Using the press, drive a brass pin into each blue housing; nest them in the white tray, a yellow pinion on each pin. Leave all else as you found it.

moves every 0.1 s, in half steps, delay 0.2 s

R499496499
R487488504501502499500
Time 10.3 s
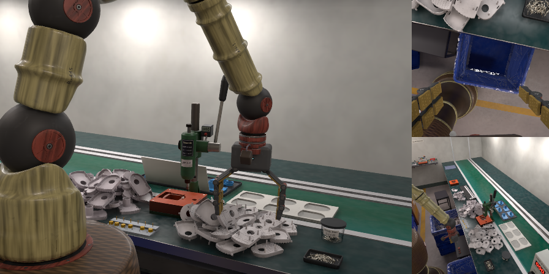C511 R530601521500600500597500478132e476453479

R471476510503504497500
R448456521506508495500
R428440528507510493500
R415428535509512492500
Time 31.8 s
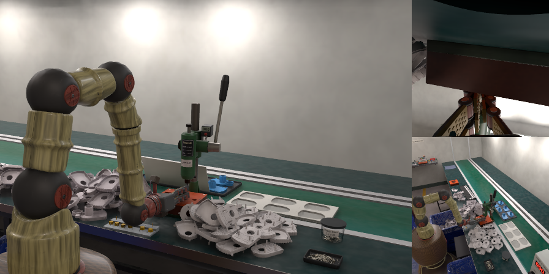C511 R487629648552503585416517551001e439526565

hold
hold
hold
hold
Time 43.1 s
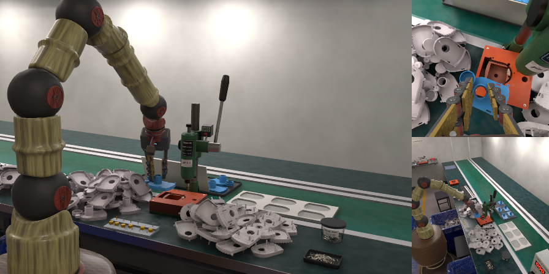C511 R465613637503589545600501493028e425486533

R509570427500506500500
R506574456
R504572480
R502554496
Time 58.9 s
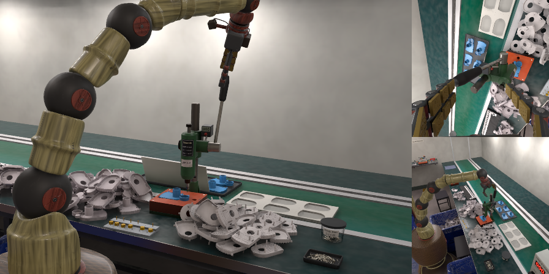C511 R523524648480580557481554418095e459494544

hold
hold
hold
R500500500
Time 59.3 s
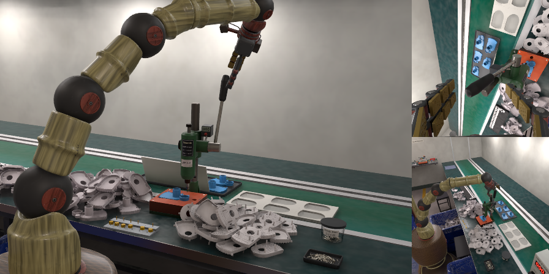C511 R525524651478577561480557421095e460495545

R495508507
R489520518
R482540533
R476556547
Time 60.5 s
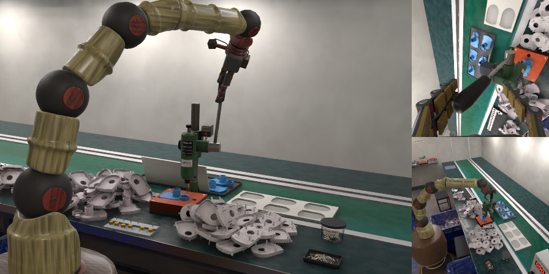C511 R515537643479576562480558421077e447487533

R478544414509498498467
R482542427514500495500
R484540441517500495500
R488536454519500496500
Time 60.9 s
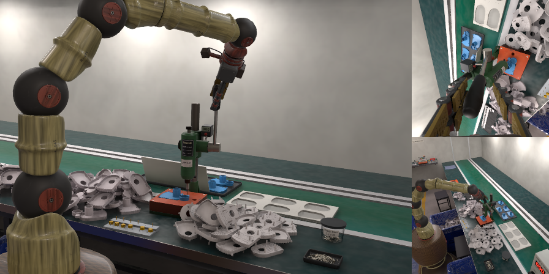C511 R511545625480573565482563424039e437484521

R489532464517498495500
R491530470516498496500
R493530471516500496500
R493532471519500496500
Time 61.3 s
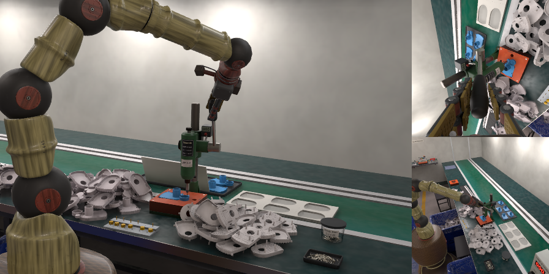C511 R508553616483563575484574434031e432484515

R491534473517500495500
R493534474517500495500
R491536476517500495500
R491540476519500496500
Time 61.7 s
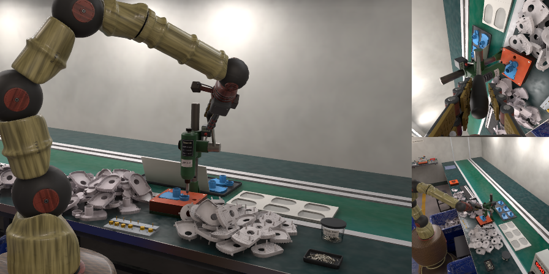C511 R507560611485553583487582445032e429485513

R492542477516498496500
R494544479516498496500
R494544481516498496500
R494548481516500496500
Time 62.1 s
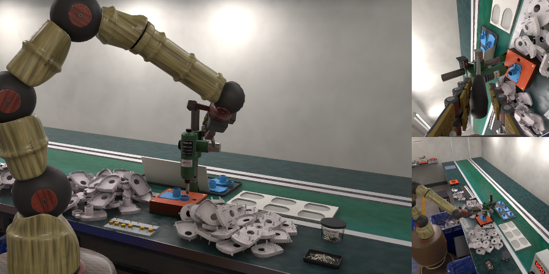C511 R507566607486543589489589455032e431488512

R494550484516500496500
R493552487516500496500
R495550488514498498500
R495548491510498499507
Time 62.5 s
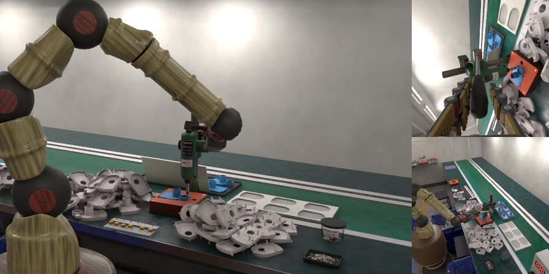C511 R506574604488530595493595469033e435493512

R496538493506498500500
R495532494500500500490
R495532494499500501493
hold
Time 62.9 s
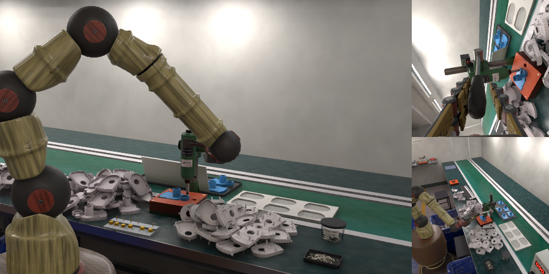C511 R506578603488522597496597478037e439495513

hold
hold
hold
hold
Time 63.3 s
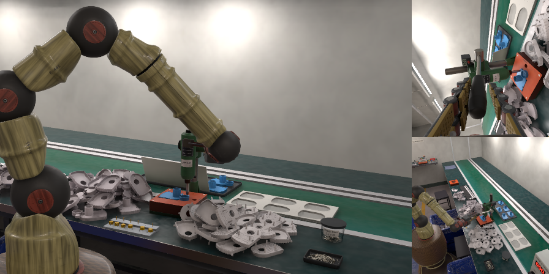C511 R506578603488522597496597477038e439495513

hold
hold
hold
R496510498493500504463
R498486504486500505500
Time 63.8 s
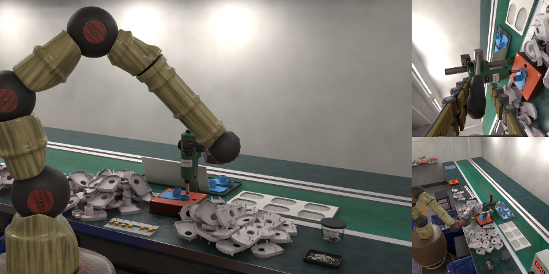C511 R506578603488522597496597477037e439495513

R501452516473498509500
R503418530460498510540
R507400546447500511540
R509400554440500512540e481470515
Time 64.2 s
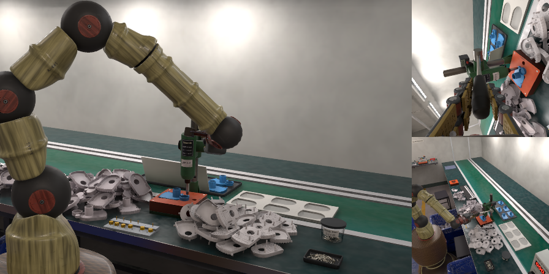C511 R506569606486535592491592463027e433490512

R516404564443500512540
R518412570447502511540
R520420580457502510540
R519432586469502507540
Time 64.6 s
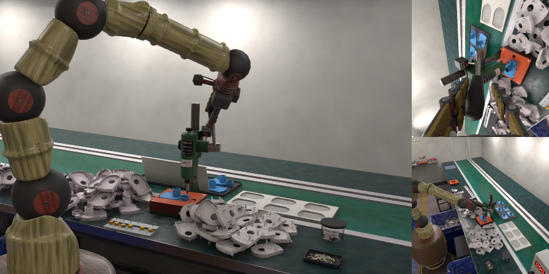C511 R510548621481570568483566427056e434485518

R520446593483500505534
R523456599
R523470604
R523482604
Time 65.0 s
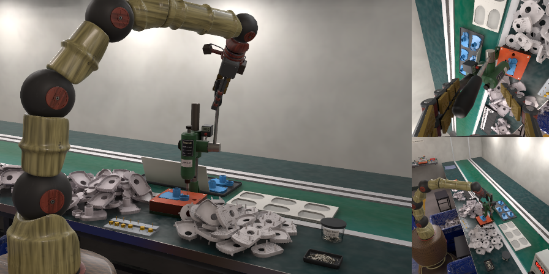C511 R514539639479578559481556419086e447488533

R526490596
R528488575
R527464524
R522440474
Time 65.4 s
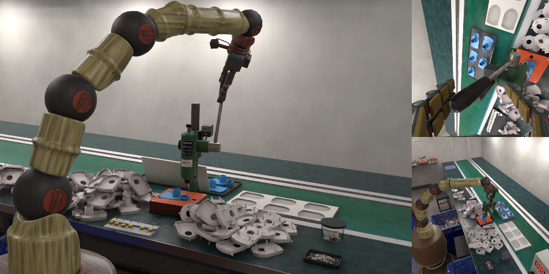C511 R520537658479578559481556419094e458497547

R515438454
R507458466
R503482489
R500496500
